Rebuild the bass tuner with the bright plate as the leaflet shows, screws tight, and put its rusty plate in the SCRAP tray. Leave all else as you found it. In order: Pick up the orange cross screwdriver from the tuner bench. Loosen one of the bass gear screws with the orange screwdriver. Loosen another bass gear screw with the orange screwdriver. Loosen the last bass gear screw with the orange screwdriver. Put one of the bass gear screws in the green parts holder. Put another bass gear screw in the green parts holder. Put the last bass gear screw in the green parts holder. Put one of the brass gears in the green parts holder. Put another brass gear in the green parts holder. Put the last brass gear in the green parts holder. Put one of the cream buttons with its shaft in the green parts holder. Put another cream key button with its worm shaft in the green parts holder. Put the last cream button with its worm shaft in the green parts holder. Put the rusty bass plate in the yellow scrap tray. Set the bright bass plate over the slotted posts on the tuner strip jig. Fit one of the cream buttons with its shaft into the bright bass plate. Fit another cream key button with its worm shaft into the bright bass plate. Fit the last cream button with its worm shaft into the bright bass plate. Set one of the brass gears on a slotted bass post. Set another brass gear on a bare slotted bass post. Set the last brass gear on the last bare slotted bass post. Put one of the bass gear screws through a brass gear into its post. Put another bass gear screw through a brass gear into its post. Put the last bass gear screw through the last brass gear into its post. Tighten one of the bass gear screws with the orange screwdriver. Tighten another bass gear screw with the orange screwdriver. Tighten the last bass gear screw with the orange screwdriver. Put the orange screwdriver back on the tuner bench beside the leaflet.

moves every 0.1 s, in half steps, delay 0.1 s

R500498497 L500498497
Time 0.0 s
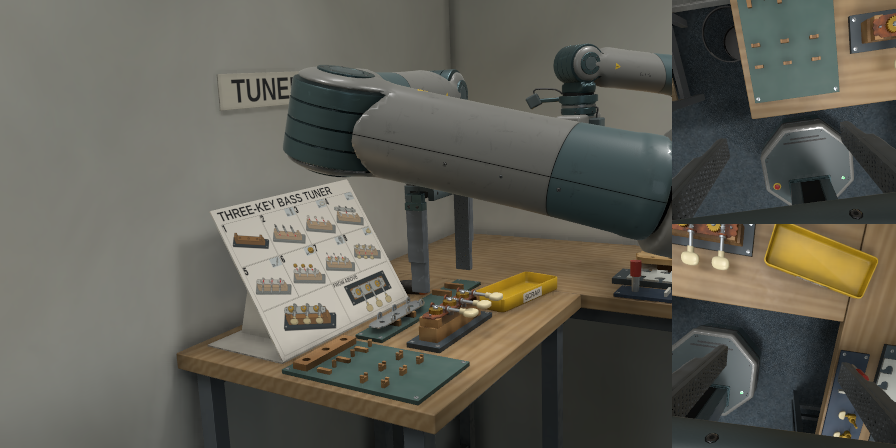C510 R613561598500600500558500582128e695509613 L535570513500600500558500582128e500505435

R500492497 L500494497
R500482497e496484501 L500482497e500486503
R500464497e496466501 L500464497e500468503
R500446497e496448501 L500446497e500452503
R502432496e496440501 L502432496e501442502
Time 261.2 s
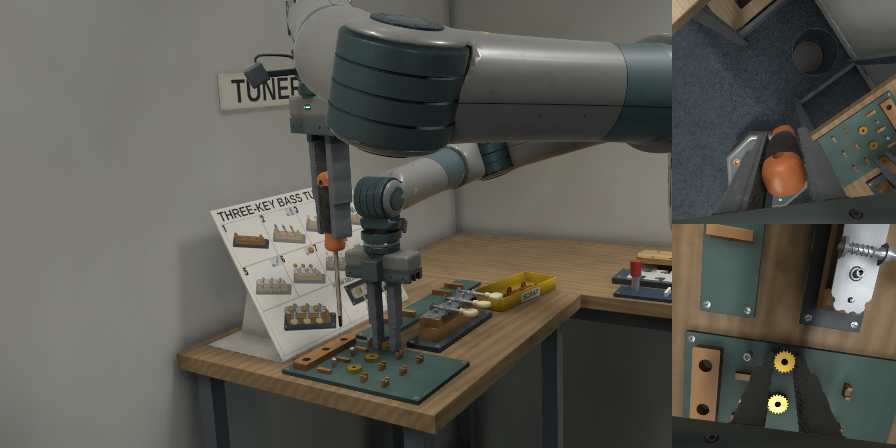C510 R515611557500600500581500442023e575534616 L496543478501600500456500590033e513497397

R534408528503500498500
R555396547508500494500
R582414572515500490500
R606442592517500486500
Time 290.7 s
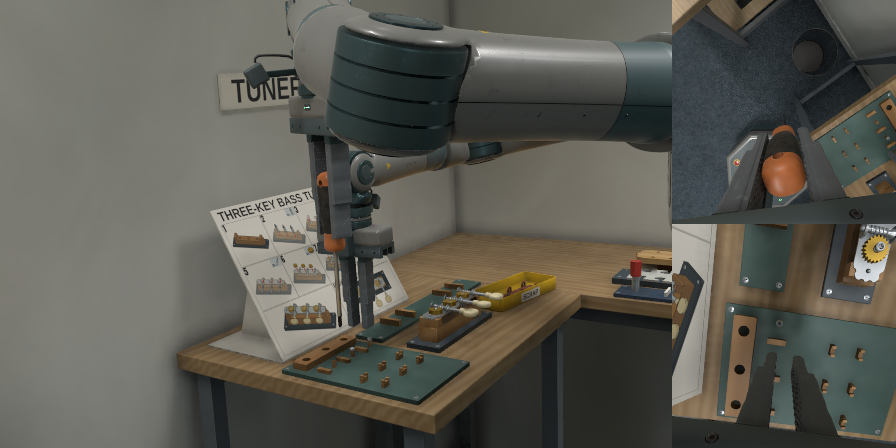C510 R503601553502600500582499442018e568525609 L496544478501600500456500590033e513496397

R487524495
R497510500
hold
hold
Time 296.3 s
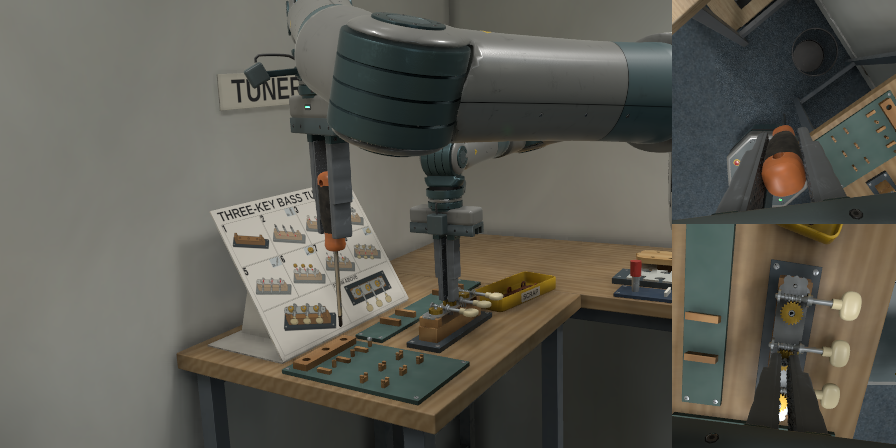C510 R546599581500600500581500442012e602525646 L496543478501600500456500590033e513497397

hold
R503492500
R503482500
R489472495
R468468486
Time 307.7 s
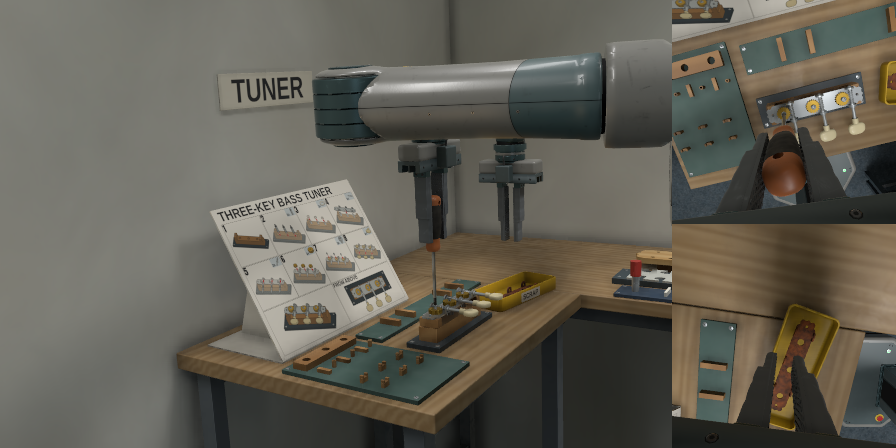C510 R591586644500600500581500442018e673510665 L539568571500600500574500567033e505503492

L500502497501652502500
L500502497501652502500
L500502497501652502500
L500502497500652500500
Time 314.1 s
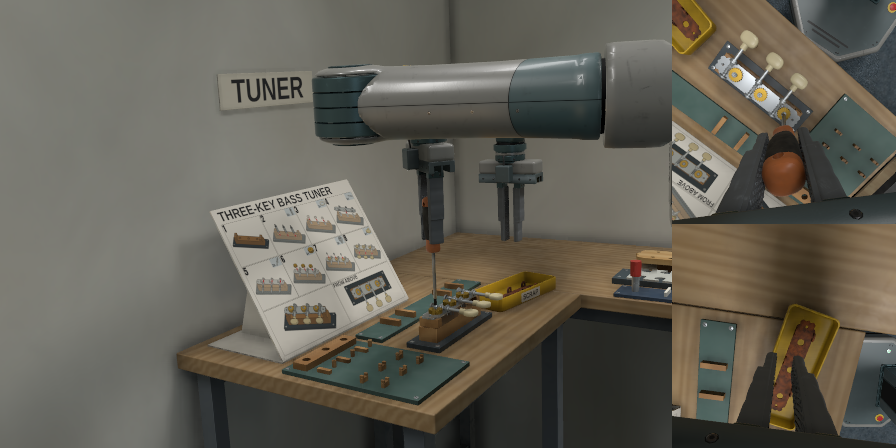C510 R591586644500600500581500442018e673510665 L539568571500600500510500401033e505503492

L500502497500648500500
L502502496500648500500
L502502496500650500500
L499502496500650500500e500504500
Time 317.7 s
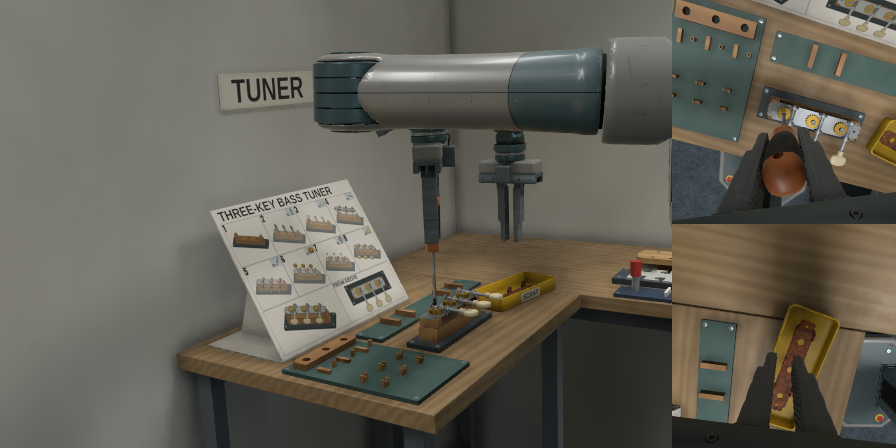C510 R591586644500600500581500442018e673510665 L539568571500600499520501598033e506499493

hold
hold
hold
L500502497500548500500
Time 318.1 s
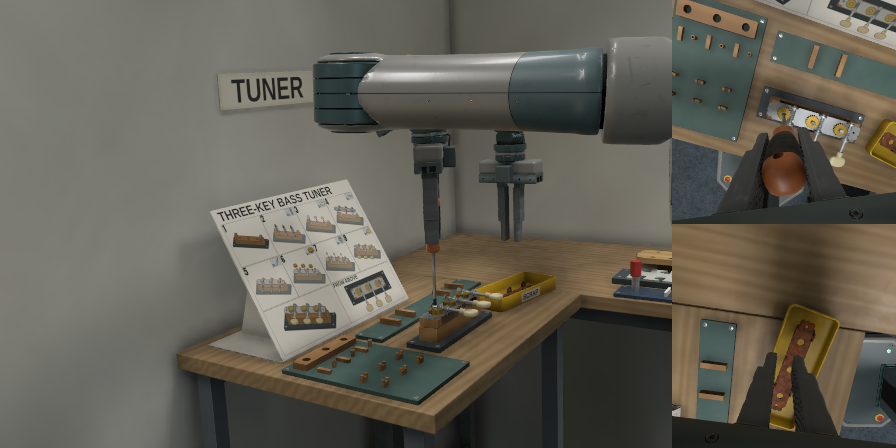C510 R591586644500600500581500442018e673510665 L539568571500600500519500598033e506499492

L500502497500596500500e500502500
L499502496500634500500
L499502496501648502500
L499502496501650502500
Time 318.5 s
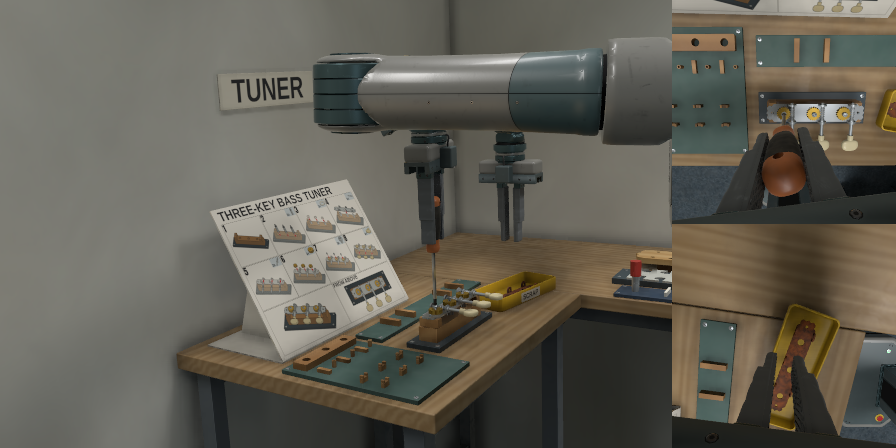C510 R591586644500600500581500442018e673510665 L539568571500600500555500584033e506499492

L499502496501650502500
L500502497500650500500e502508506
L500502497500650500500
L500502497500650500500
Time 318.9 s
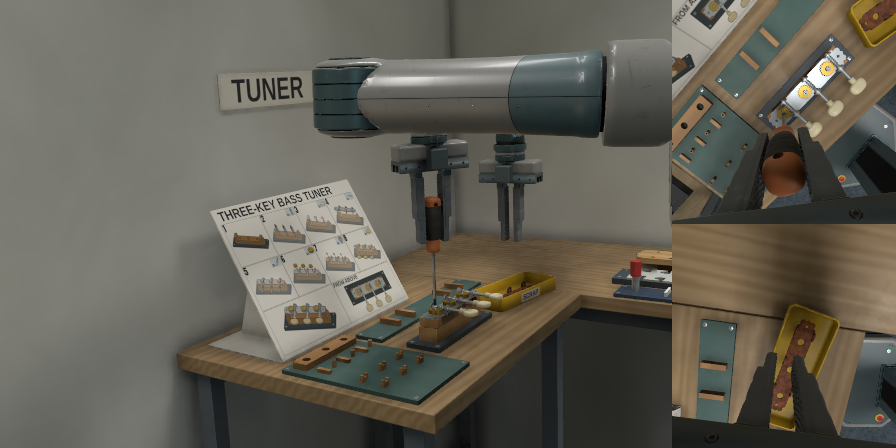C510 R591586644500600500581500442018e673510665 L539568571500600500599500517033e505501492

L500502497501648502500
L500502497501648502500e500506500
L500502497501648502500
L500502497500650500500
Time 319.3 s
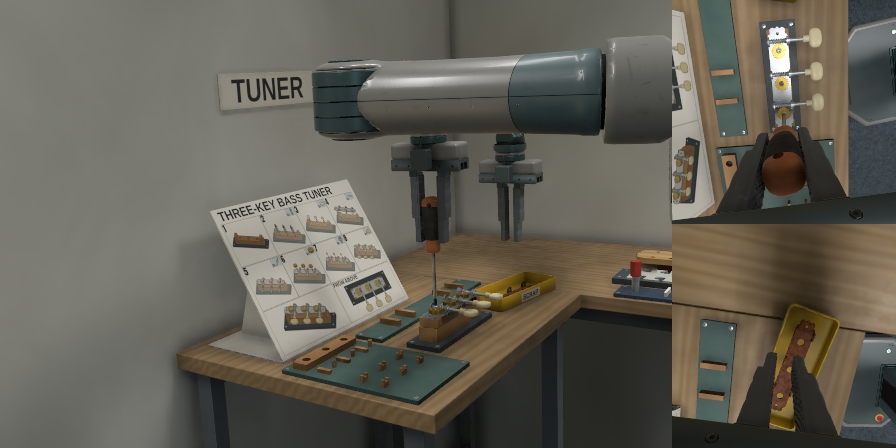C510 R591586644500600500581500442018e673509665 L539568571500600500579500439033e505501492

L500502497500650500500
L500502497500650500500e500502500
L499502496500648500500
L499502496500648500500
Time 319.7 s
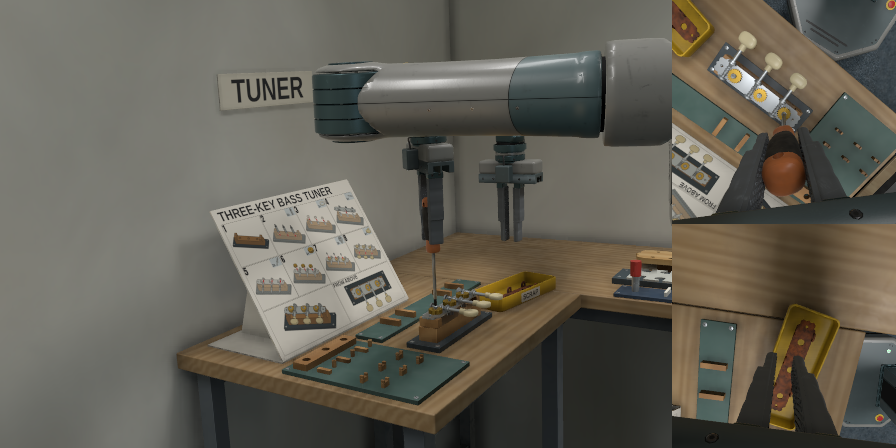C510 R591586644500600500581500442018e673510665 L539568571500600500508500400033e505502492

L499502496500648500500
L500502497500650500500
L500502497500650500500e501502502
L500502497500650500500
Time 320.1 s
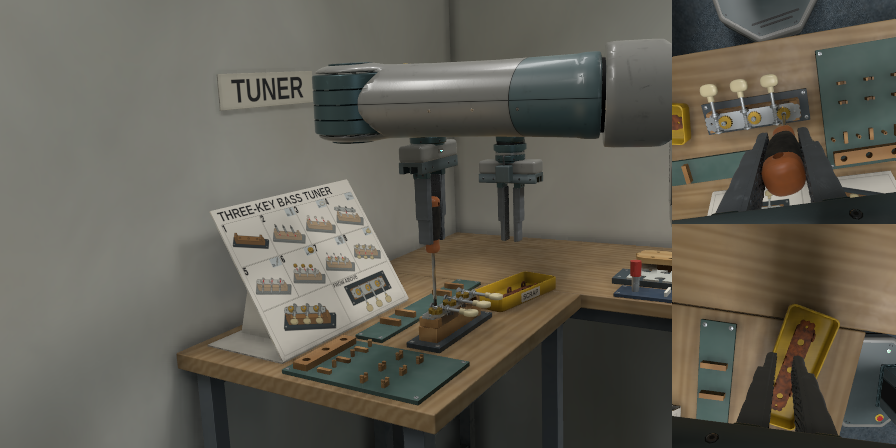C510 R591586644500600500581500442018e673510665 L539568571500600500433500426033e505502492

L502502496500652500500
L502500496500642500500
L501494494500602500500
L499490496500546500500
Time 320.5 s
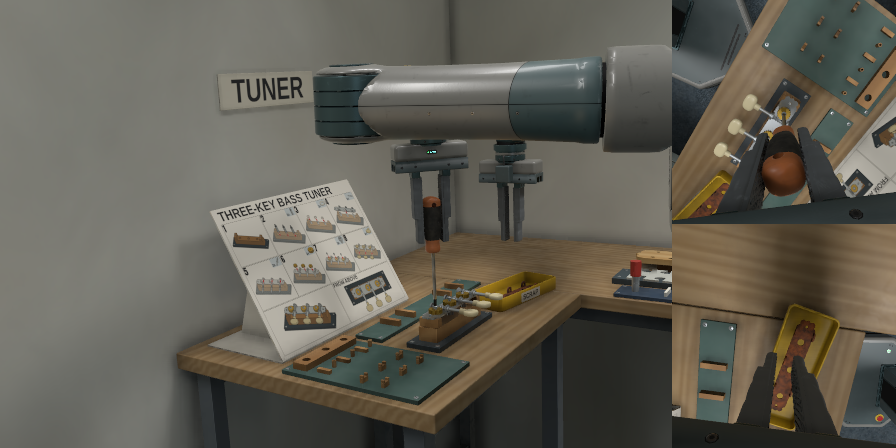C510 R591586644500600500581500442018e673511665 L539568571500600500400500500033e506503493

L499488496500470500500e500488500
L500490497500410500500
L502494496501370502500
L502498496501354502500
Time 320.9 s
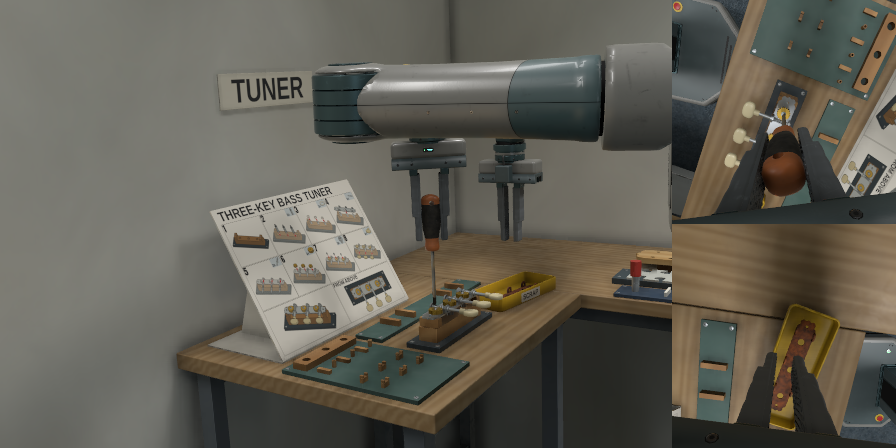C510 R591586644500600500581500442018e673510665 L539567571501600500400501502033e505502492

L502498496500350500500
L500498497500348500500e500496500
L500498497500348500500
L500498497500348500500
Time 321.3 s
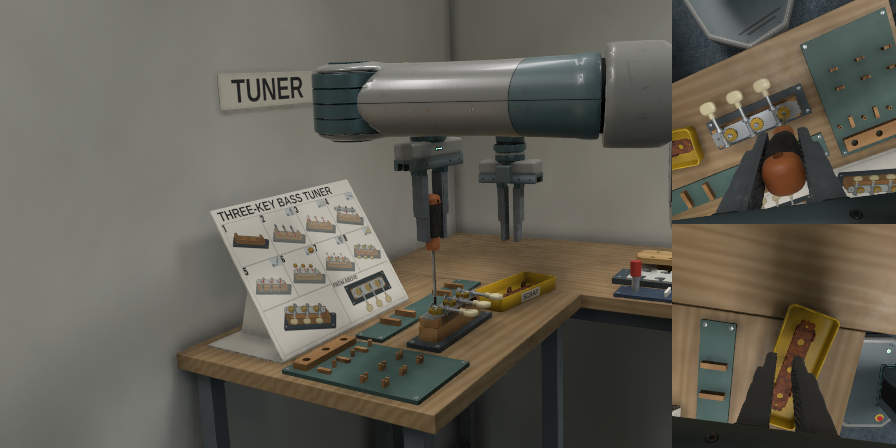C510 R591586644500600500581500442018e673510665 L539567571501600500430500428033e505502492

L502498496500348500500e501492502
L502498496500348500500
L502496496500348500500
L500496497500348500500
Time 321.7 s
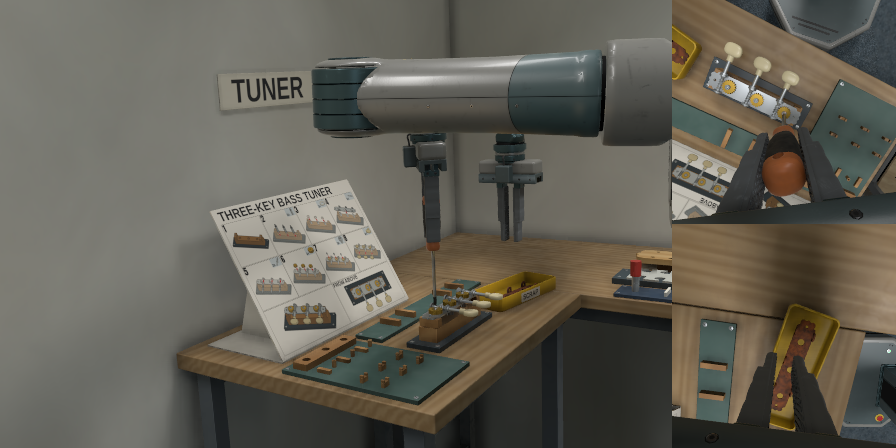C510 R591586644500600500581500442018e673510665 L539567571500600500508500400033e505500492

L500498497500348500500e501492502
L500498497500348500500
L500498497500348500500
L502496496500348500500
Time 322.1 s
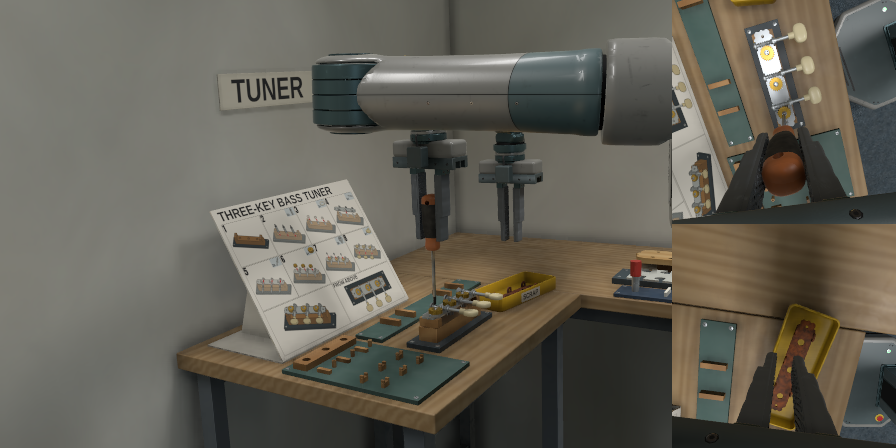C510 R591586644500600500581500442018e673510665 L539567571500600500580500440033e505499492

L502496496500348500500
L502498496500348500500e501492502
L502498499500348500500
L502498499500348500500
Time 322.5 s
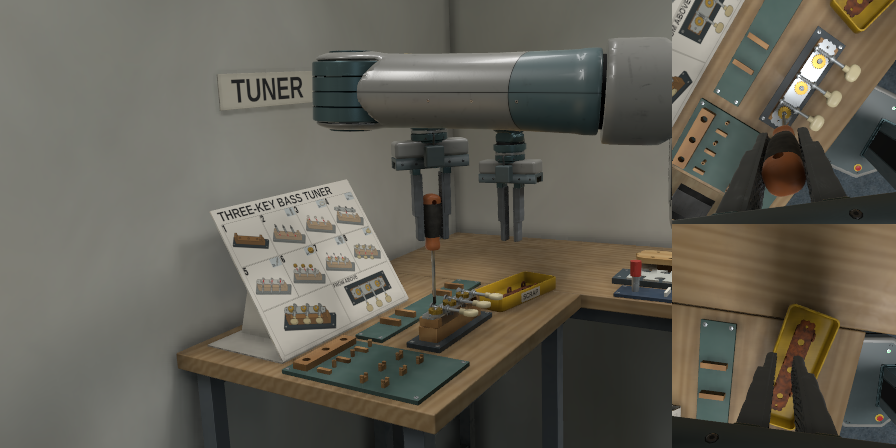C510 R591586644500600500581500442018e673510665 L539567571500600500598500520033e506498492

L502498499500350500500
L500498497500362500500e501492502
L500500497502384499500
L500504497502424499500
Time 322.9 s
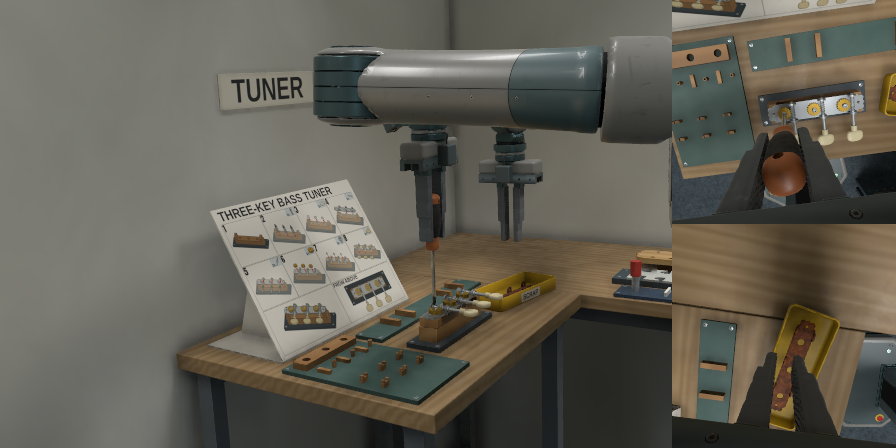C510 R591586644500600500581500442018e673510665 L539567571500600499551501586033e506497493

L502510496
L502508496500486500500
hold
L500502497
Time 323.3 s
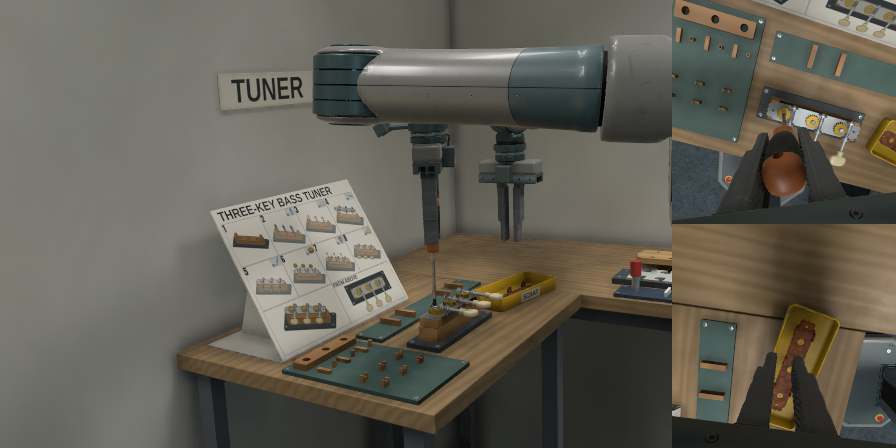C510 R591586644500600500581500442018e673510665 L539568571500600500520500598033e506497492

hold
hold
L499502496501548502500
L499502496501596502500
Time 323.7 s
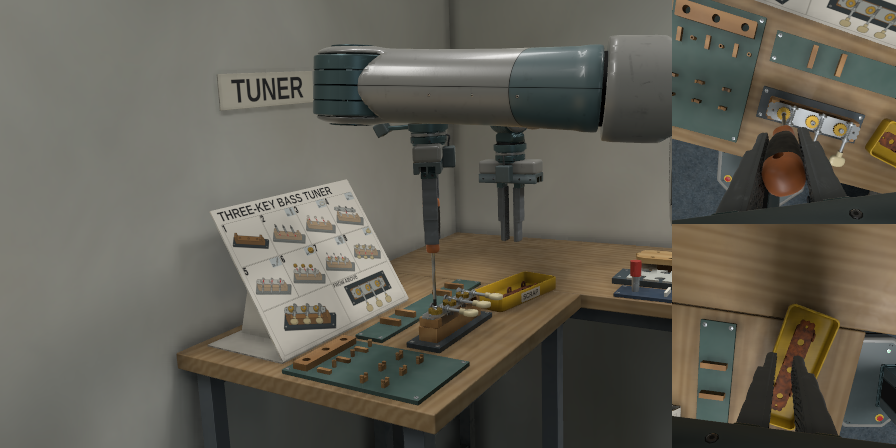C510 R591586644500600500581500442018e673510665 L539568571500600500520500598033e506497492

L499502496501634502500e500506500
L500502497500646500500
L500502497500648500500
L500502497501650502500
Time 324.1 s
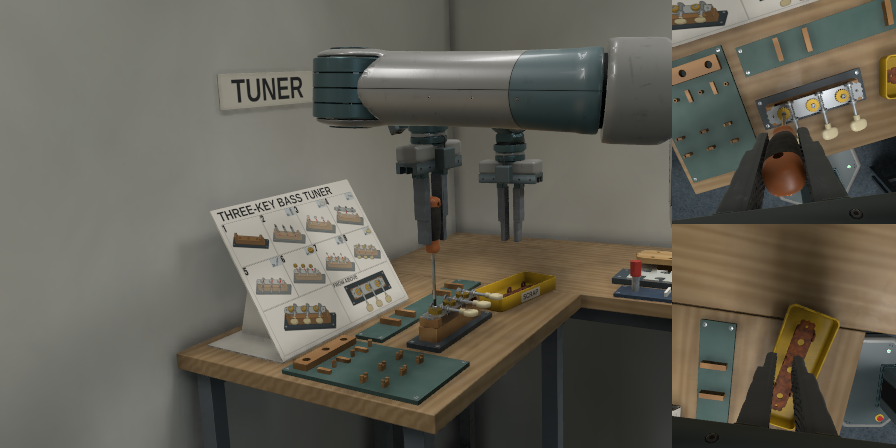C510 R591586644500600500581500442018e673510665 L539568571500600500578499563033e506497492

L500502497501650502500
L499502496501650502500e501510504
Re496500501 L500502497501650502500
L500502497500650500500e500502500
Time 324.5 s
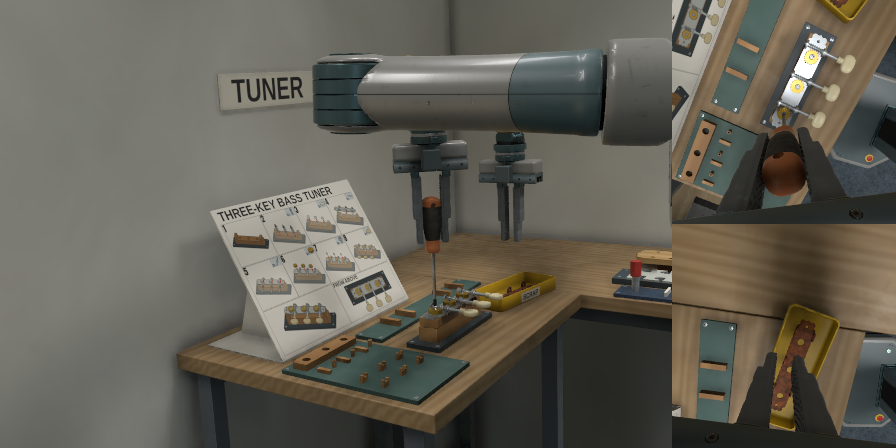C510 R591586644500600500581500442018e673510665 L539568571500600500599500486033e505499492

L500502497500648500500
L500502497500648500500
L500502497501648502500
L500502497501650502500
